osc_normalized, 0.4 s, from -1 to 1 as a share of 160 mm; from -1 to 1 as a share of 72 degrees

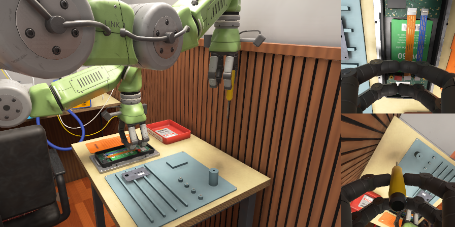R 627 -86 1062, 0 0 -100, -89 -46 0, 11, tips 19 -14 130, 18 13 131, -18 6 130, -18 -6 130. L 483 132 856, 0 0 -100, 13 99 0, 0, tips 18 8 130, 18 -5 130, -18 -7 130, -18 7 130. Base. Camera 116 -478 1218, 61 72 -34, 76 -65 0

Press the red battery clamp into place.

[-0.001, 0.000, 0.001, 0.000, 0.000, 0.000, 1.00, 0.000, 0.000, 0.000, 0.000, 0.000, 0.000, 0.000, 0.000, 0.000, 0.000, 0.000, 0.000, 0.000, 0.000, 0.000, 0.000, 0.000, 0.000, 0.79, 0.000, 0.050, 0.008, 0.000, -0.070, 0.012, 0.000, -0.073, 0.013, 0.000, 0.072, 0.013, 0.000, 0.000, 0.000]
